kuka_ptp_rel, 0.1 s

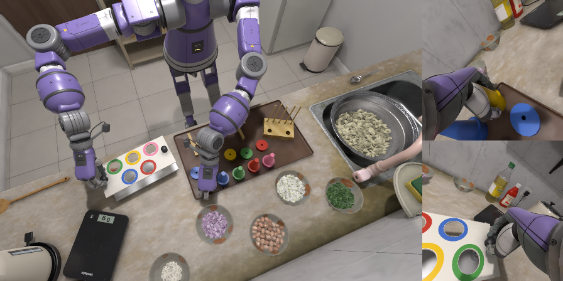R joints 73 91 -69 101 61 -40 45, 470 -500 114, 12 1 -99, 94 -31 11, 15, tips 13 31 124, 23 60 125, 6 60 125, -10 43 56. L joints 91 -10 -89 45 -129 51 -139, 601 -164 33, 0 0 -100, -91 41 0, 33, tips 15 -22 124, 24 -70 126, 6 -70 125, -10 -43 56. Torso joints 494. Base. Camera 806 -199 855, -42 13 -90, 34 94 -2

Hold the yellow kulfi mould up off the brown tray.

R: PTP_REL {A1 -0.05, A2 0.06, A3 -0.04, A4 0.08, A5 -0.08, A6 0.07, A7 0.11}
R: GRIP(0.4)
R: SET_thumb({thumb_x 0.5, thumb_y 2.1, thumb_z -1.0})
R: SET_index({index_x -0.2, index_y -1.0, index_z -0.5})
L: GRIP(18.3)
